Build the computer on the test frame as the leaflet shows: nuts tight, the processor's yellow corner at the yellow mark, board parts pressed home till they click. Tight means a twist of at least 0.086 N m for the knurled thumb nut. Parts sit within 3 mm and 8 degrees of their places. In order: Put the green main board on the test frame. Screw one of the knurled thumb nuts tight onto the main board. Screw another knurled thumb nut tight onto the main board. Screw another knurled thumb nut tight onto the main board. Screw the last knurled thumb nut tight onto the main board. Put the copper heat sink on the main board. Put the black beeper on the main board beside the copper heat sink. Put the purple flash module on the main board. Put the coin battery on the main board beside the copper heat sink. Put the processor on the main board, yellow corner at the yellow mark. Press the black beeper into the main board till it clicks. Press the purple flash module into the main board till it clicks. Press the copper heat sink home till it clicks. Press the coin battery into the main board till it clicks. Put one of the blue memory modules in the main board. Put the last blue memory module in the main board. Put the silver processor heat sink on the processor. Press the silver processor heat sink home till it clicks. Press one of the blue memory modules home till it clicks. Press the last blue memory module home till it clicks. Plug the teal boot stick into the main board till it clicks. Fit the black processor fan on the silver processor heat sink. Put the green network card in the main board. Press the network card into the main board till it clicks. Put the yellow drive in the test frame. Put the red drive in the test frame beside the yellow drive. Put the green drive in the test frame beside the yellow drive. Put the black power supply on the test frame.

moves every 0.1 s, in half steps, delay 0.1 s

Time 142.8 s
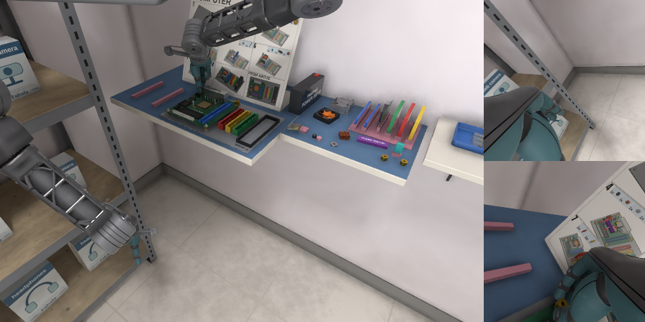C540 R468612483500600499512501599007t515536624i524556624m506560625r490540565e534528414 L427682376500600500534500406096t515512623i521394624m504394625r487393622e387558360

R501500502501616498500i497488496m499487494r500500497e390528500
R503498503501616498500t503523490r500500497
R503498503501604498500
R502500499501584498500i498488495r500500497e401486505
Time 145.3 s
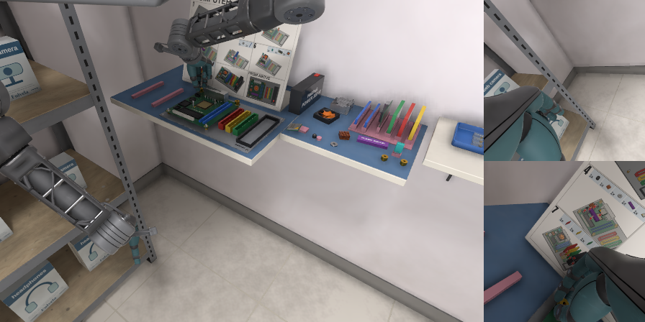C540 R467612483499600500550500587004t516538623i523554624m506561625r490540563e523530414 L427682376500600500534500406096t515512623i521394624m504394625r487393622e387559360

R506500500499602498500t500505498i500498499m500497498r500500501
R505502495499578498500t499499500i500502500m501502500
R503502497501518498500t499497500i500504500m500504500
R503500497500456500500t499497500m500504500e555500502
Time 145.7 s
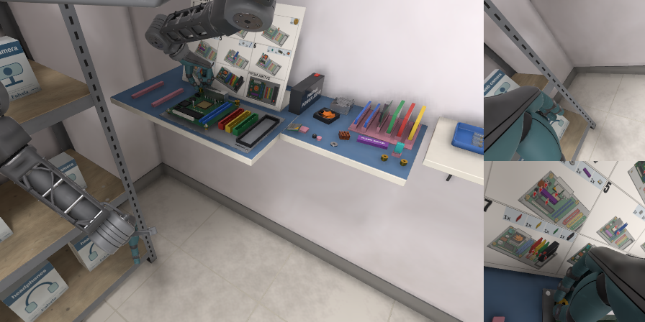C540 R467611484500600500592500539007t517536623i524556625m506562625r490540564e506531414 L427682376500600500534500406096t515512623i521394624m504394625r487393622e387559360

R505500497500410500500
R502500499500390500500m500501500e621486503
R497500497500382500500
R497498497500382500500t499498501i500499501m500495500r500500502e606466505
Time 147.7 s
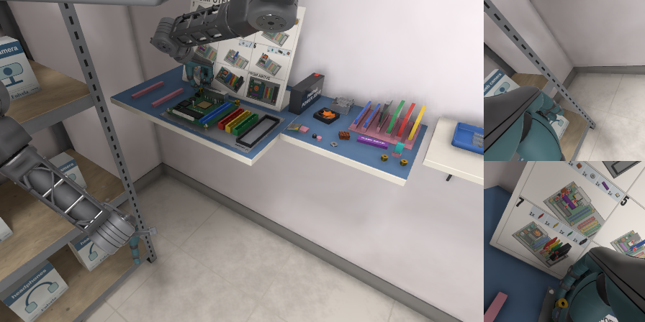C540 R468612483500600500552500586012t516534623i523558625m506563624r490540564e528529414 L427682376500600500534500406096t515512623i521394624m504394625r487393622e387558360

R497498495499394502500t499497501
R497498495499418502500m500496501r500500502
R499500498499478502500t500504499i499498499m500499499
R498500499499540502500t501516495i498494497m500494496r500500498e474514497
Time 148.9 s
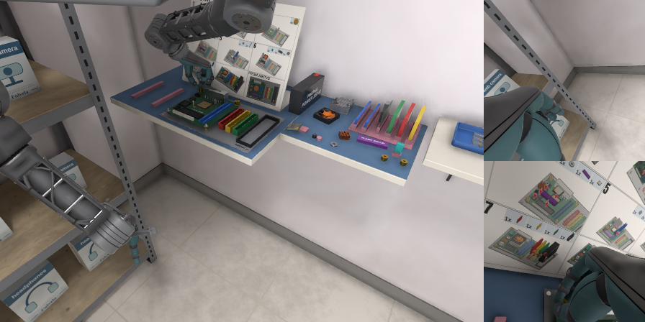C540 R467611484499600500592501540005t516538623i523553623m505563625r490540563e506531414 L426682376499600500534500406096t515512623i521394624m504394625r487393622e387558360

R505502497500412500500t499497500i500503501
R501500498500390500500m500499500e619490502
R499498498500380500500
R497500495500382500500t500502501i500499501m501497501r500500503e606464505
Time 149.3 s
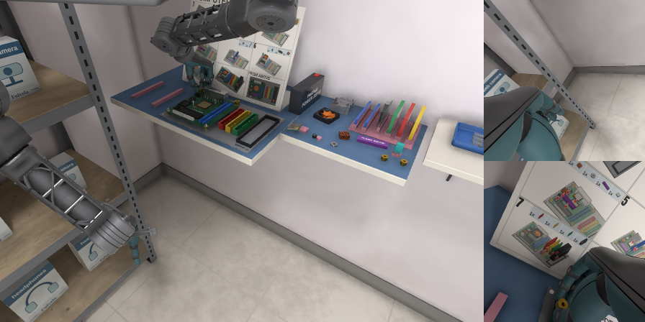C540 R467612483500600500552500586012t515533623i524558625m505563625r490540564e528529414 L427682376500600500534500406096t515512623i521394624m504394625r487393622e387558360

R497500495499394502500t500499502m501497501
R497498495501418502500t500496501m501496500r500500502
R499498498501478502500t500503499i500498499m500498499
R498498499500540500500t501514495i499494497m500494497r500500498e474514497
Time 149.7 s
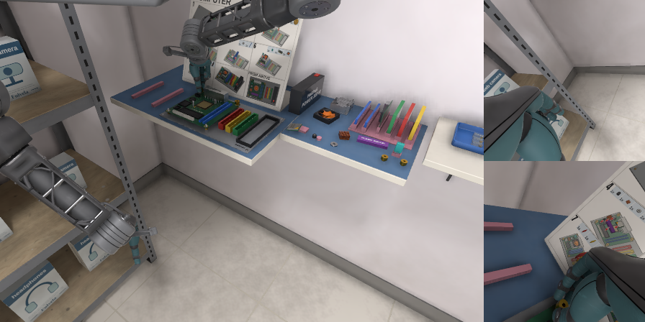C540 R468612483500600500491500600012t515531625i524557626m506560626r490540566e539525414 L427682376500600500534500406096t515512623i521394624m504394625r487393622e387558360

R496500499500586500500t503524491i498489495m499491495r500500497
R499500502500606500500t504526489i497488495m499488494e412532497
R502500501500616500500t504524490i498490496m499487493r500500497
R506500502501614498500t502518493i499495498r500500497
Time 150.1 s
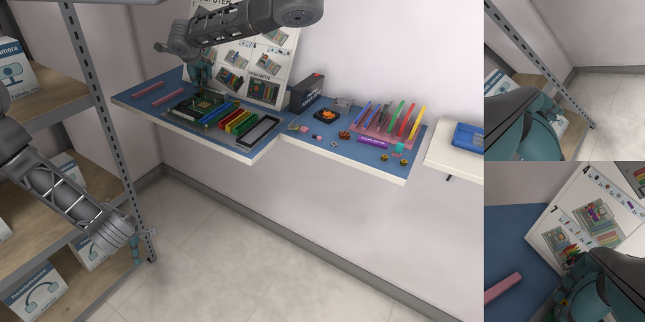C540 R467611484499600500550501587002t516539622i523550623m506561625r490540563e523531413 L427682376500600500534500406096t515512623i521394624m504394625r487393622e387558360

R507504498499602498500t500512496i500501501m500486494
R505508495499582498500t501514494i499499500m500490496r500500497e401486507
R504510493499548498500i499497499e440482509
Rt503515493m499490495r500501497
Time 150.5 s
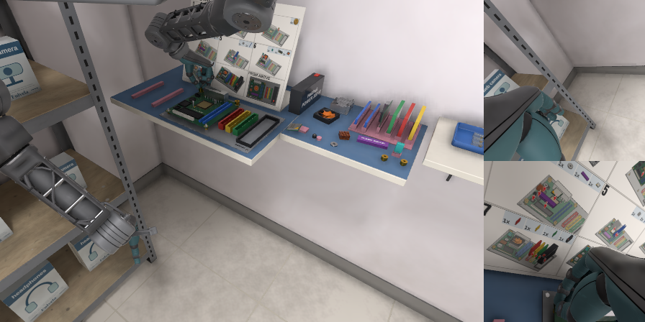C540 R467610485500600500593500537000t514542622i522548622m507560624r490540560e504529415 L427682377500600500534500406096t515512623i521394624m504394625r487393622e387558360

Rt503516493i499496498m499489495
R503510490498500499500t504517492r500501498
Rt504518492i499495498m499488495r500501499
Rt504517492r500501499
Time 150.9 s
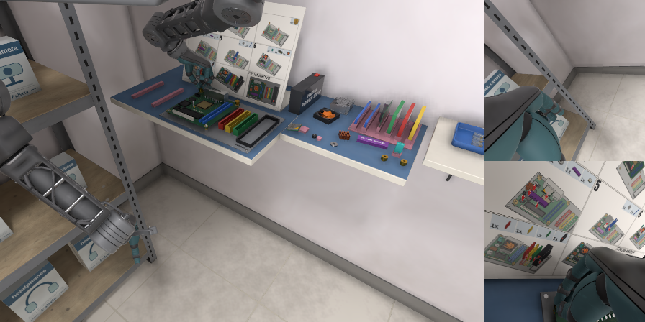C540 R467610485500600501594500533000t514542621i522549622m506560624r490541557e503529415 L427682377500600500534500406096t515512623i521394624m504394625r487393622e387558360

R504510491498494501500t503511495i500500499m499492496r500500501
R504510493498486501500t502498501i501509502m500499499r500499505
R502510492498466499500t501488503i502514503m500503501r500497507
R504510493498442499500t501487503i502513503m500504501r500498507
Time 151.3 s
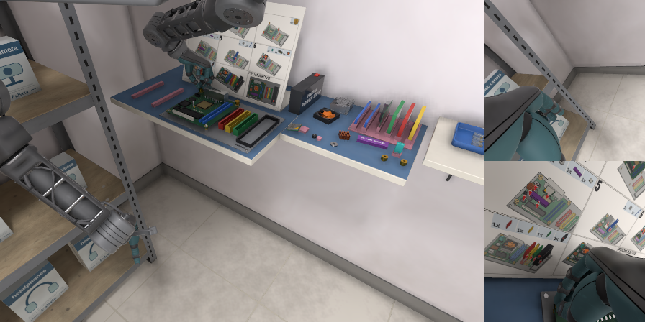C540 R467610484500600500592500539000t515542621i523553623m506560624r490541560e507530415 L427682376500600500534500406096t515512623i521394624m504394625r487393622e387558360

R501510496500412500500t499484503i500508501m500505501r500500505
R499510496500392500500t498483503m500502500e615490501
R498510491498382499500t498484503e615476503
R499500496499382502500t499501501i500496500m500495500e606464505
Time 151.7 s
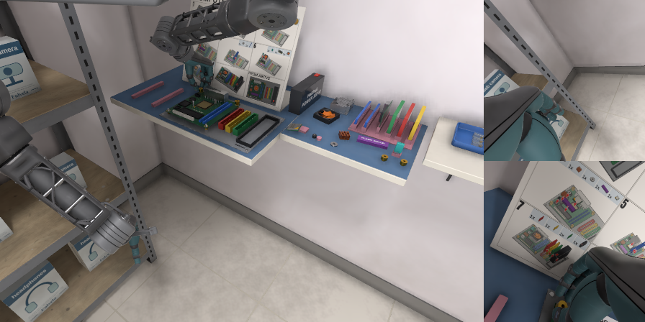C540 R467612483501600500552500586022t516527624i523564625m506564625r490540566e528529415 L427682376500600500534500406096t515512623i521394624m504394625r487393622e387558360

R499498496499394502500t498506500
R503500495500418500500t495507500i500496500m500495500
R503500497500478500500t498506500i500496500m500498500
R500500500499540502500t500501499i500501500e476514498
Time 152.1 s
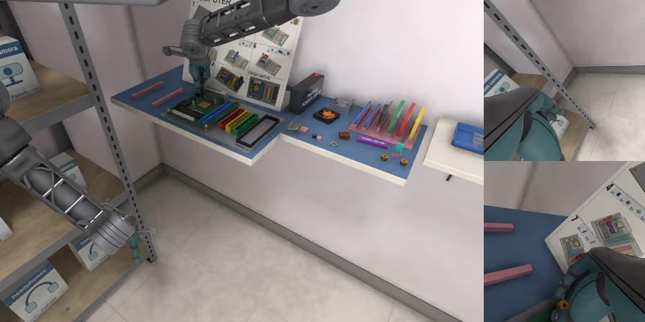C540 R468612483501600500490500600013t515532625i524560625m506560626r490540566e539524415 L427682376500600500534500406096t515512623i521394624m504394625r487393622e387558360

R496502499499586502500t501508497i499497499m500496498r500500499
R500502500500606500500t502517493i499493497m499491495r500500497e412534497
R500502500501616498500t503527488i498488495m499487493
R501500502501614498500t502519493i499492497m499490496
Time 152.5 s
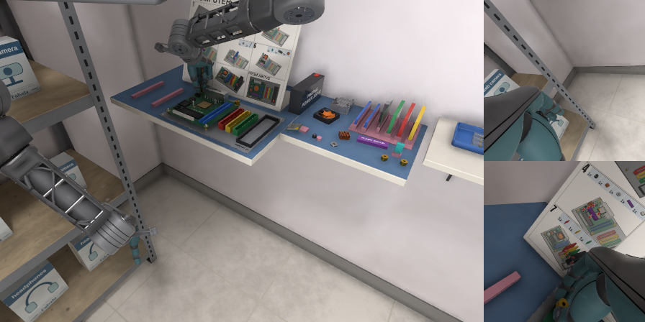C540 R467612483499600500550501587007t515536623i523556624m506560625r490541564e523530414 L427682376500600500534500406096t515512623i521394624m504394625r487393622e387558360

R504500499501602498500t500504499i499500500m500496499r500500501
R505500497499576498500t500496501i500505502m501500500r500500502
R503500495499518498500t501495501i500507502m501502500e480494505
R501500496500456500500
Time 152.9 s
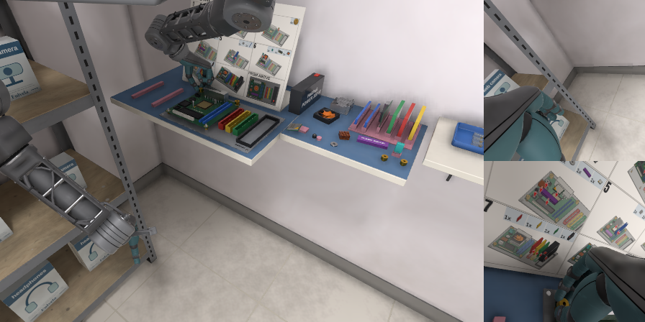C540 R467612484500600500592500540010t514535623i523558625m507561626r490540565e506530414 L427682376500600500534500406096t515512623i521394624m504394625r487393622e387558360

R502500499500412500500
R500500500500392500500e617488502
R498500499500384500500t500499500i500502499
R498498499499384502500t500504500i501496500m499494499r500500501e602464504
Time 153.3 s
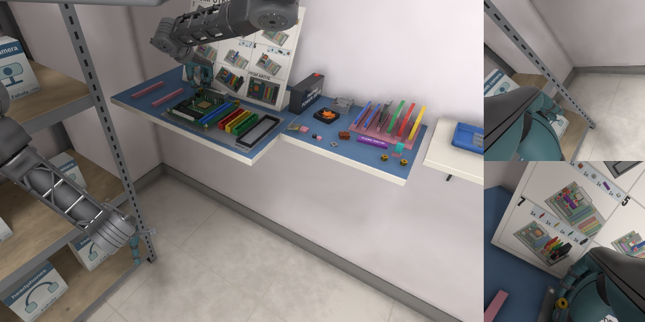C540 R467612483501600500551500586015t515532624i523561625m507563626r490540565e528529414 L427682376500600500534500406096t515512623i521394624m504394625r487393622e387558360

R497498497499398502500
R496498499501422502500i500497501m500499500
R496500499501482502500i499499499m500497498
R498500501499542502500t501512495i499495497m500492496r500500498e473516499
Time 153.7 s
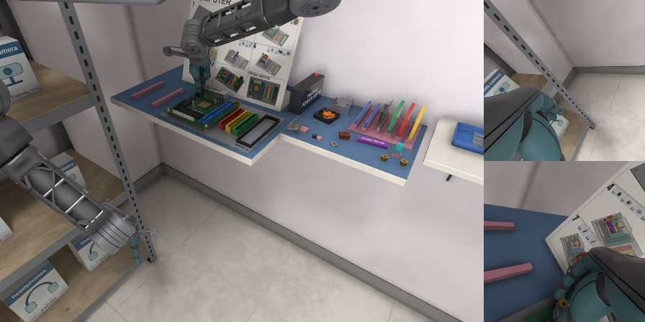C540 R467612483501600500489500599010t515535624i524558626m506561626r490540566e539524414 L427682376500600500534500406096t515512623i521394624m504394625r487393622e387558360

R499500502499588502500t502522491i498490495m499487494r500500497
R501500502500608500500t503523490i498490496m499486494e411534499
R504500501501618498500t504523490m499485493r500500497
R504500501501616498500i499493498r500500497
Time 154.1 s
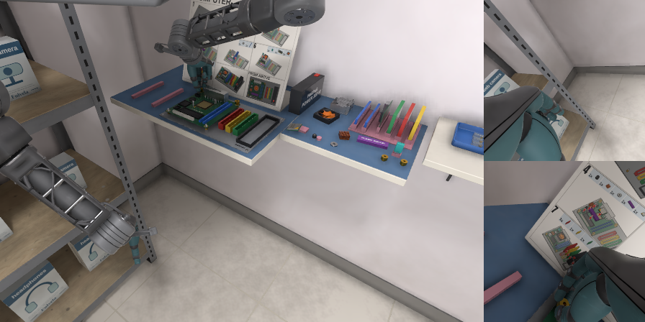C540 R467612483499600500549501587005t513537623i523554623m506561625r490541563e523531414 L427682376500600500534500406096t515512623i521394624m504394625r487393622e387558360

R506500500499604498500t506520492i499496499m499486494
R507500496499584498500t503520492m499484492r500500497e400488503
R506502493499550498500t503521491i499497499m498482491
R506502493t503522490i499495498m498480490r500501497
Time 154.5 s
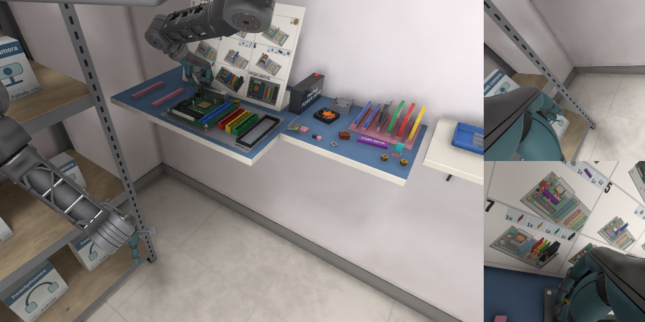C540 R467611484499600500593500537003t515539623i523552623m507562626r490541560e503530414 L427682376499600500534500406096t515512623i521394624m504394625r487393622e387558360

Rm498479490
hold
Rt502515494i499497499m503486493r500501499
R507506496498496499500t500504499i500499499m501496498r500500501
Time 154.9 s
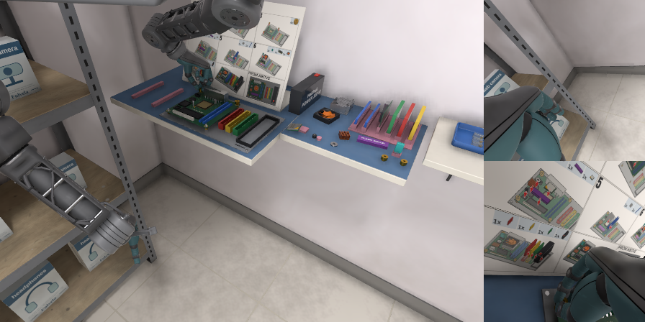C540 R467611484500600500594500534000t516545621i523551623m502559625r490542557e503530414 L427682376500600500534500406096t515512623i521394624m504394625r487393622e387558360

R507508496500488500500t499495502i500501500m500502500
R507508496501468498500t499492502i500503500m499504500r500499501
R507508498501444498500t499491501i500504500m499505500
R505508497498414499500e599502501
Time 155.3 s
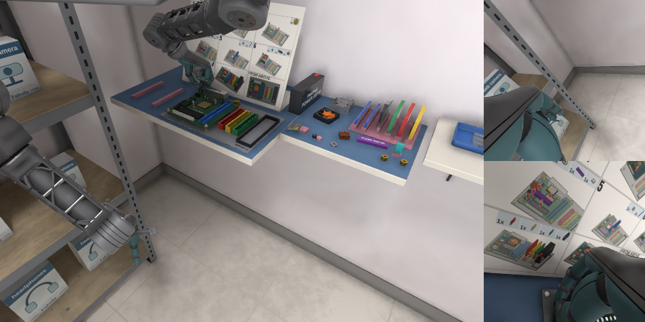C540 R467611484500600501588500548000t517542621i523554623m502562625r490541558e511531414 L427682376500600500534500406096t515512623i521394624m504394625r487393622e387558360

R503506497498392499500m500501500e617488502
R501504496500382500500t498496501m500499500
R499500496500384500500t498493503i500506502m504497500r500499508e605466503
R499500496500396500500m504496500
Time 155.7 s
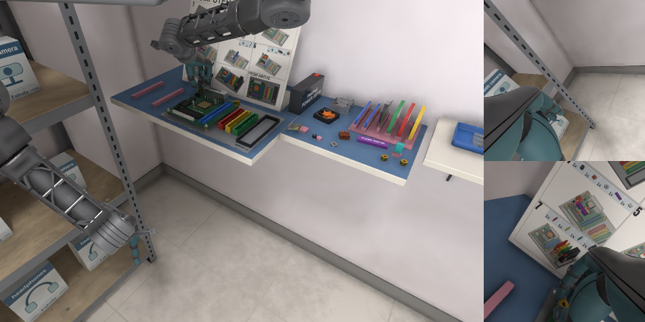C540 R467612483500600500532500595011t515534622i524557623m502564625r490541558e533527414 L427682376500600500534500406096t515512623i521394624m504394625r487393622e387558360

R499498498499420502500t500496502m504495500
R501500498499480502500i500502501m501495500
R500500500499542502500t501512497i499496499m500496498r500500499e476516498
R496502499499586502500t502523492i499490497m499492495r500500497
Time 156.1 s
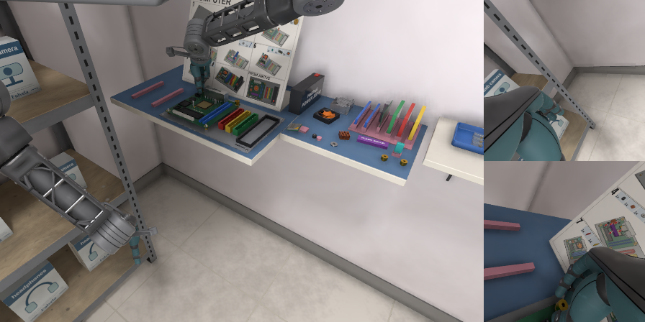C540 R468612483500600500498500600017t515529625i524562625m506560626r490540566e537526414 L427682376500600500534500406096t515512623i521394624m504394625r487393622e387558360

R499502502500608500500t503529488i498486495m499488493e412534497
R502500501501616498500t503524490m499487493r500500497
R504500501501616498500t503517494i499495498m500489495
R504500501501602498500t503505499i500499500m501497499r500500501
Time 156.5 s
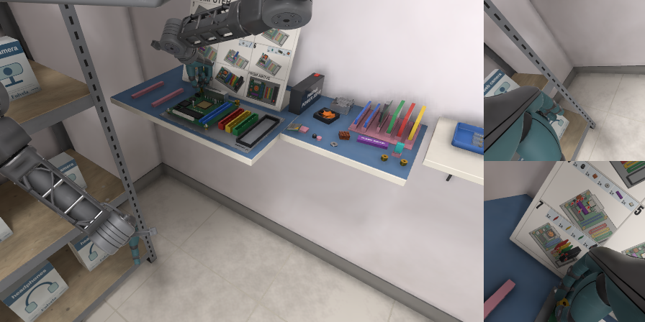C540 R467612483499600500567501574005t512538622i523555623m505560625r490540563e517532413 L427682376500600500534500406096t515512623i521394624m504394625r487393622e386559360

R504500499499578498500t503498500i500503500m501502500e404488502
R505500497499518498500t504498500i500504501m500502500
R505502497501456498500t502498500
R503502495500412500500e605504501
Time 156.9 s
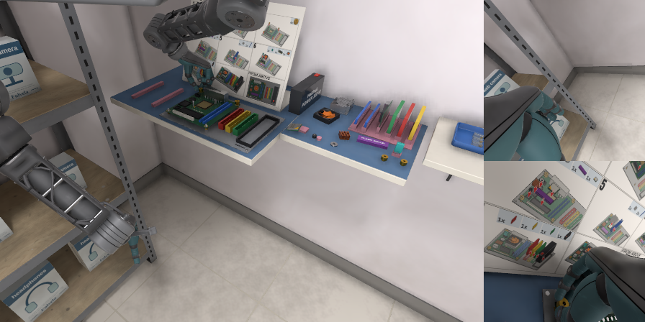C540 R467611484500600500589500547010t514535623i523558624m506563625r490540564e510531414 L426682376499600500534500406096t515512623i521394624m504394625r487393622e387558360

R501500498500390500500
R498500499500380500500e621476503
R497500495500382500500t500497501i500498501m500495500r500500502
R497498495499394502500e586462504
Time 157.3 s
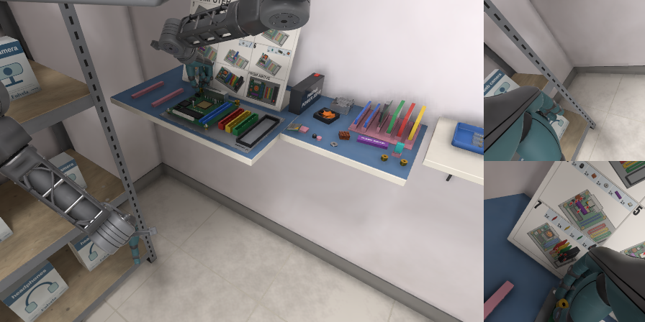C540 R467612483501600500533500595012t515534623i523559624m506563625r490540564e533528414 L427682376500600500534500406096t515512623i521394624m504394625r487393622e386559360

R497498495499418502500m500495500
R499498498501478502500t500503500i500501500m500499499
R499500498499542502500t501512497i499497498m500496497r500500498e476518496
R497502497499586502500t502523492i498490496m500491495r500500497
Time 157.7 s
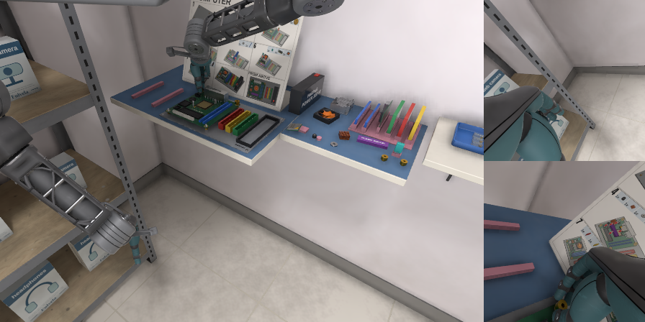C540 R468612483500600500498500600011t515533624i523558625m506559625r490540566e537526414 L427682376500600500534500406096t515512623i521394624m504394625r487393622e387558360

R500502500500608500500t503526489i498487495m499486494e410534497
R502500501501616498500i499490496m499485493r500500497
R504500499499616498500i499493497m499483492r500500497
R506502500499602498500t506523490i499496498m500482491
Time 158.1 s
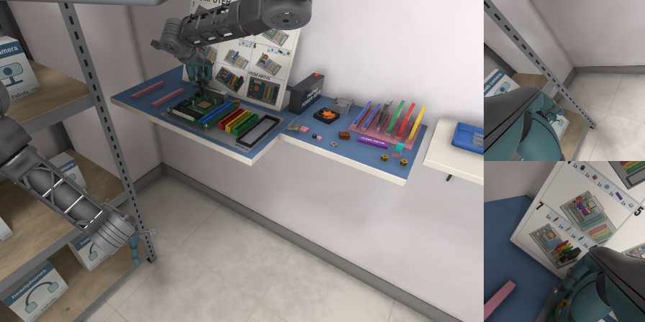C540 R467611483499600500567501574002t512538623i523550622m505561626r490540562e516532413 L427682376500600500534500406096t515512623i521394624m504394625r487393622e387558360

R507504498499582498500t507515495i500502502m500485493r500500497e401486507
R506504493501548498500t506515494i500504502m498482491
R506506493501518498500t505516494i500503502m497479490r500501497
Rt505516493i499497498
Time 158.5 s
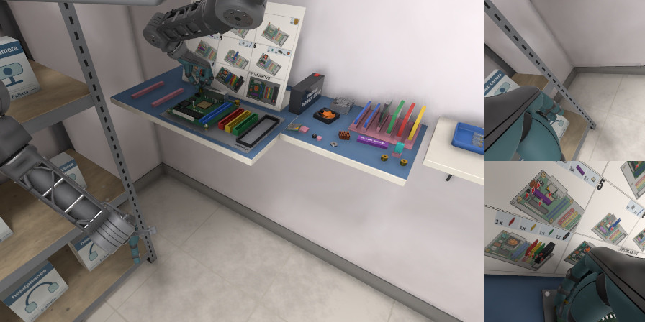C540 R467611484499600501594500534000t514542621i522548622m505562626r490540559e503530414 L427682377500600500534500406096t515512623i521394624m504394625r487393622e387558360

Rt504518492m501487494
Rt504517492i499496498r500501499
R502510492498494499500t503511496i499500500m501491496r500500501
R504510493498486499500t502498501i501508502m501499498r500499505
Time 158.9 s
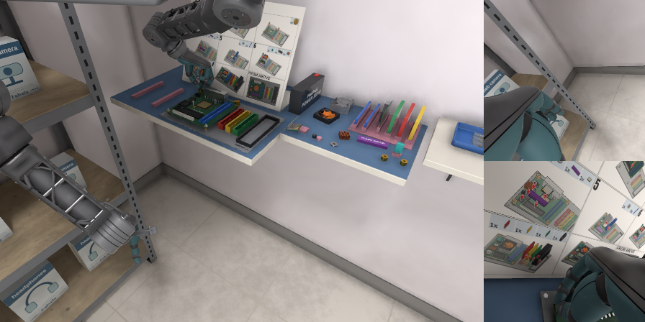C540 R467611484500600501594500533000t514543621i523550622m505559625r490542557e503530414 L427682376500600500534500406096t515512623i521394624m504394625r487393622e387558360

R504510493498466499500t501488503i502513503m501504500r500499508
R503510495498442499500t501486503i502514503m501505500r500499508e572506500
R501510496500412500500t500484504i501512503m501505501e601500502
R499508496500392500500t499483504i500505501m501502501r500500502e615490501
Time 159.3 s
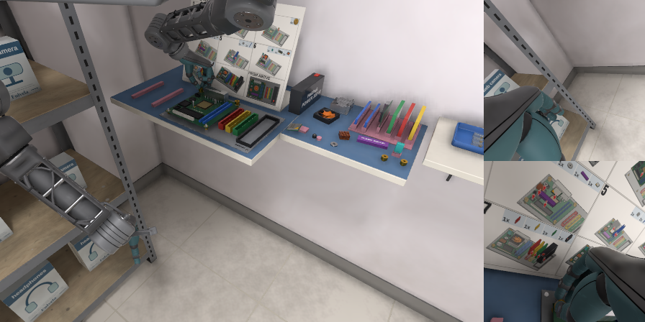C540 R468611484500600500581500559009t516539622i524562625m506563625r490540565e516530415 L427682376500600500534500406096t515512623i521394624m504394625r487393622e387558360

R498506493500382500500t499488502i499500500m501500500e618478500
R497498497499380502500t500507500i499492499m500495500
R499498496500394500500i500493499m500494499e586462504
R504500493500418500500t495509499i500494500m500495500
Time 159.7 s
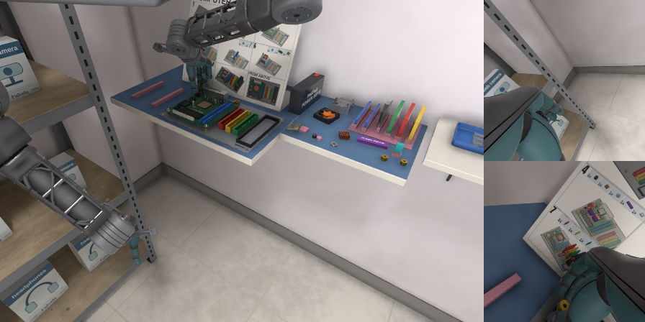C540 R467612483500600500514500599018t518529625i524561625m506562626r490540566e537525415 L427682376500600500534500406096t515512623i521394624m504394625r487393622e386559360

R499500496499478502500t499505498i500499499m500498499
R498500499499540502500t500512495i499495498m499494497r500500498
R498500499500586500500t502520492i498492496m499491495r500500497e437532496
R499500502500608500500t502521492i498491497m499489495
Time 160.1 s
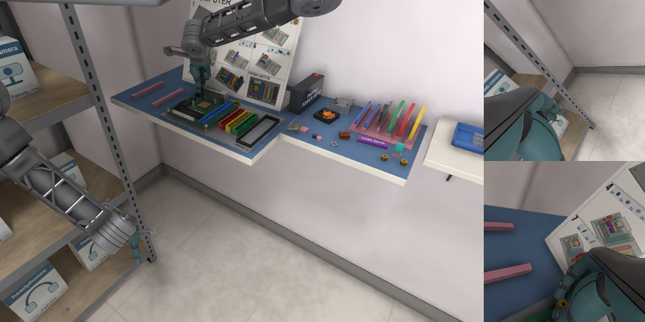C540 R467612483500600500512500599007t516536623i523556624m506560625r490540565e534527414 L427682376500600500534500406096t515512623i521394624m504394625r487393622e387558360

R503500503500616500500t502521492i498492497m500486494r500500497
R506500502501614498500t502517494i499495498m500488495e382516500
R507502498499602498500t503506498i500501500m500495498r500500501
R507502496499578498500t501499500i501504501m499500500
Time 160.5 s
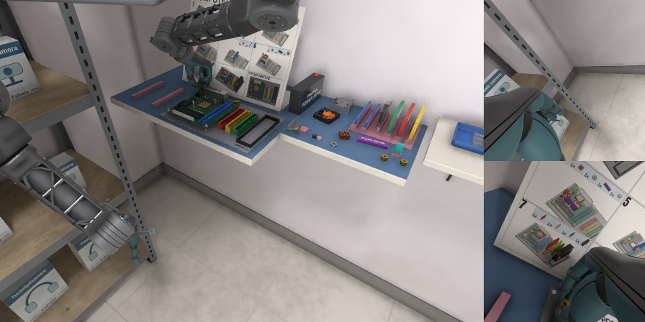C540 R467611484499600501580500560003t515539623i522551622m507562626r490540562e511531414 L427682376499600500534500406096t515512623i521394624m504394625r487393622e387558360

R506504493499518498500t500496500i501507501m499502499
R505504495501456498500
R505504495500412500500i500504501e607502503
R503502497500390500500i500502501
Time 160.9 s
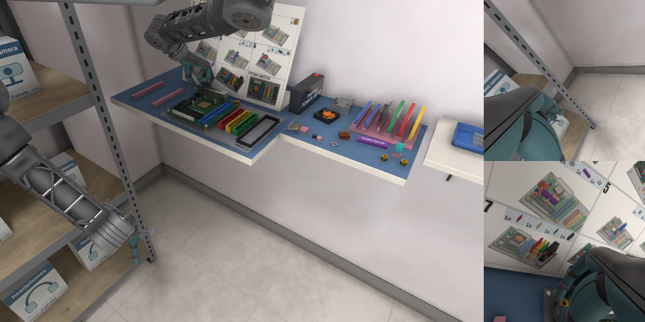C540 R467612484500600500581500559011t515535623i523557623m506564625r490540564e516531414 L427682376500600500534500406096t515512623i521394624m504394625r487393622e387558360

R499500498500380500500
R497498497500382500500t499497501i500500502m500496501r500500502e605464503
R497498495500394500500
R499496498499418502500i500498501m500495500
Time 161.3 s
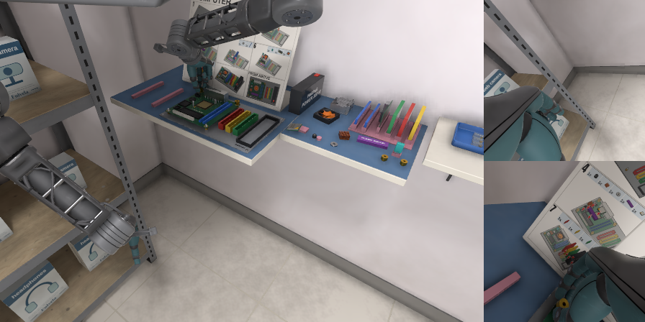C540 R467612483501600500514500599013t515533624i523559625m506562626r490540565e536525415 L427682376500600500534500406096t515512623i521394624m504394625r487393622e387558360

R499500498499478502500t500504499i500498499e518490501
R498500499499540502500t501516495i499493497m500493496r500500498
R496502499500586500500t503526490i498489495m499489494r500500497e439532496
R500500500500606500500t504526489i498488495m499487493
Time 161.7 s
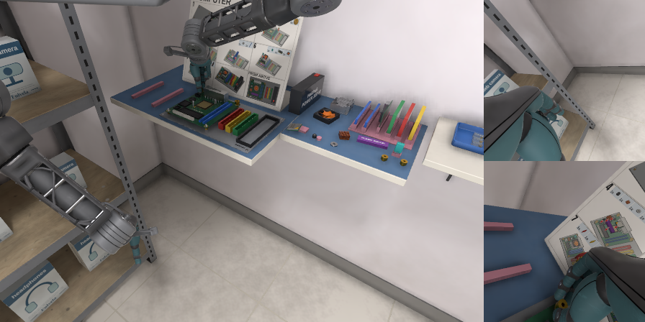C540 R467612483500600499512501599007t515535623i523556624m506559625r490540565e534527414 L427682376500600500534500406096t515512623i521394624m504394625r487393622e387559360

R502500501501616498500t503523490i498490496m499486493r500500497
R506502500501616498500t503519493i499496499r500500497e381516498
R506502500501602498500t504521491m500483492
R507504496499582498500t502519492m500482491r500500497
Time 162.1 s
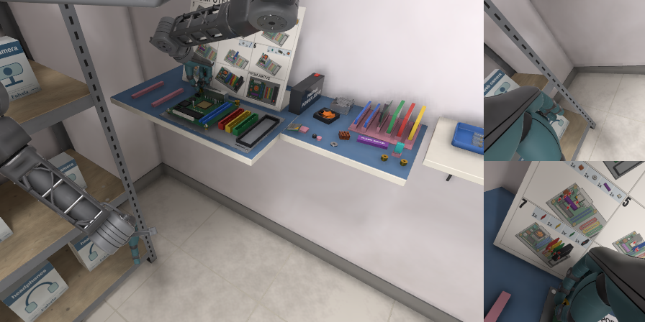C540 R467611484499600500580501560000t516540622i522548622m505561625r490540561e511531414 L426682376499600500534500406096t515512623i521394624m504394625r487393622e387558360

R508506492499548498500t501518493i499496499
R506508491499518498500t503518492i500497499m498484493r500501497
Rt503519492i499494498
hold
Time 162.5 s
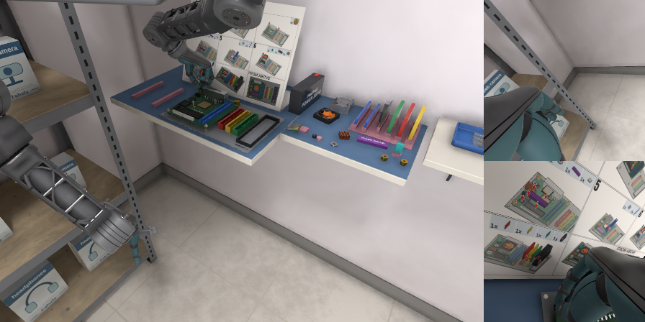C540 R467610484500600501594500533000t515542622i522549623m506559624r490541558e503530414 L427682377500600500534500406096t515512623i521394624m504394625r487393622e387558360

Ri499495498r500501499
R502512492498494499500t502512495i500499499m500491496r500500501
R502512492498486499500t500499500i501508501m501499499r500499505
R502512492498466501500t499489502i502513502m501505500r500499508
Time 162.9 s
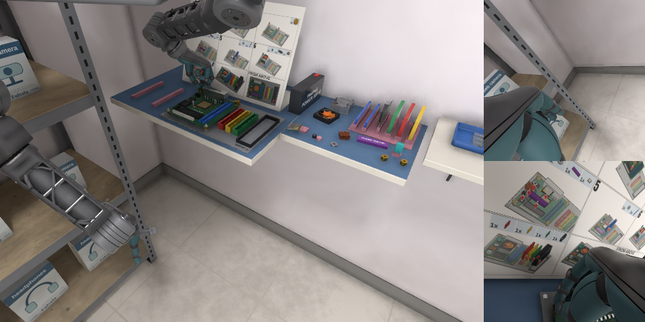C540 R467610484500600501593499537000t516542622i523551623m506559624r490541558e504530414 L427682376500600500534500406096t515512623i521394624m504394625r487393622e387558360

R502510494498442501500t499487503i501512502m501506501r500499508
R501510496500412500500t498485503i500509501m500506501e601502500
R501508496500390500500t498486503i499503501m500502501r500500502e617488504
R501500498500382500500t499496500e621474505
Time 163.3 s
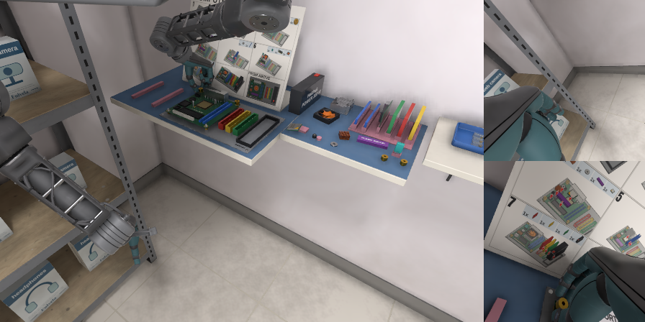C540 R468612483500600500560500580022t515528625i524564625m506565625r490540566e522530414 L427682376500600500534500406096t515512623i521394624m504394625r487393622e387558360

R499498498499382502500t500508500i500496500m500495500
R499498496499394502500i500494500m500495500
R503498495500420500500t496507500i500494500m500495500e559464505
R499498498500480500500t500503499i500498500m500498500
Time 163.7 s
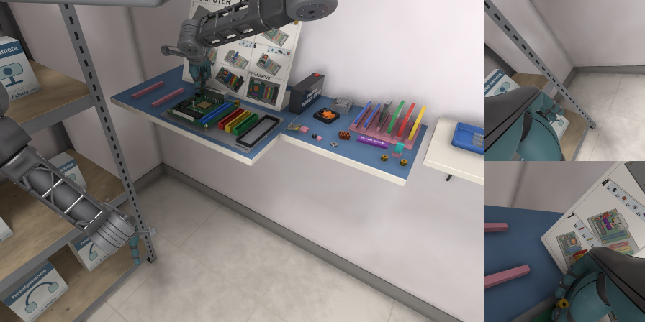C540 R468612483501600500493500600011t515534625i524559626m506561626r490540566e539524415 L427682376500600500534500406096t515512623i521394624m504394625r487393622e386559360

R498500501499540502500t501511496i499496498m500494497r500500498
R498502499499584502500t501516494i499495497m500493496r500500497e440534492
R502500501500606500500t501517494i499494497m499492496
R501500502501616498500t502518493i499494497m499489495r500500497
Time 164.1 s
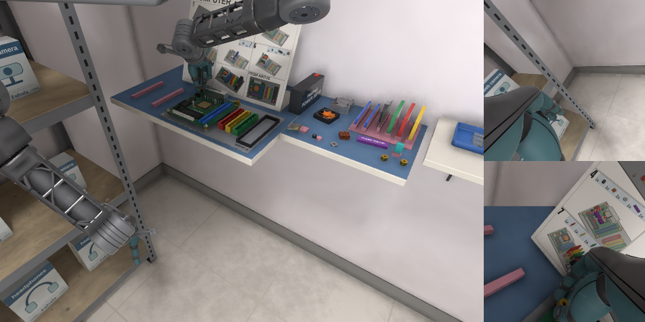C540 R467612483499600499540501591007t514537624i523556624m507561625r490540564e529529414 L427682376500600500534500406096t515512623i521394624m504394625r487393622e387558360

R504500501501616498500t502514495i499495499m499490496e380516501
R504500499501602498500t502505499i500499500m500497499r500500501
R504500499501576498500t503498500i500502500m501501500
R505500497499518498500t504496500i500505500m501503500
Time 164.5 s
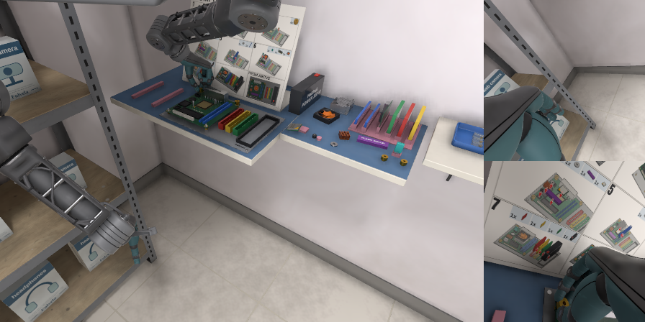C540 R467612484499600500590501543007t513536624i523555624m506562626r490540563e506531414 L427682376499600500534500406096t515512623i521394624m504394625r487393622e387558360

R505502497499456498500
R505502497501412498500m500501499e605502501
R501500498502390501500i500501500
R497498497499382502500e621476503
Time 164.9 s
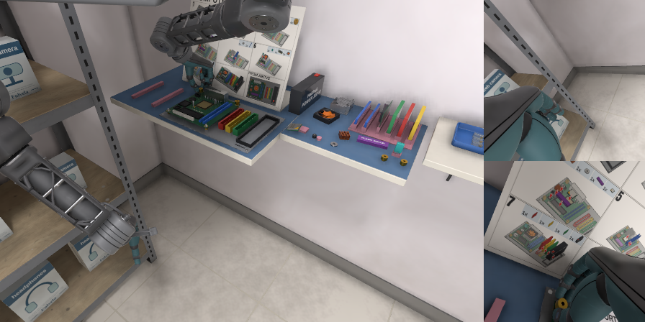C540 R468612484500600500560500580014t515533624i523560624m507564625r490540564e522531414 L427682376500600500534500406096t515512623i521394624m504394625r487393622e387558360

R497498495499382502500t500503501i500499501m499495500r500500502
R497498495500394500500t500502501
R497500495500418500500t500503501e559466505
R499500498499478502500t500501500i500501501m500500499
